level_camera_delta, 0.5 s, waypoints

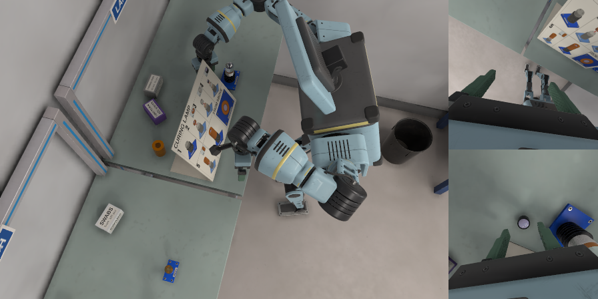R -90 1468 1031, 0 100 -1, 89 0 46, 58. L 51 1122 451, 0 100 0, -1 0 100, 110. Base. Camera 1521, 0 92 40, 100 0 0

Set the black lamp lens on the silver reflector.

R500533502 L500500500 B500500500
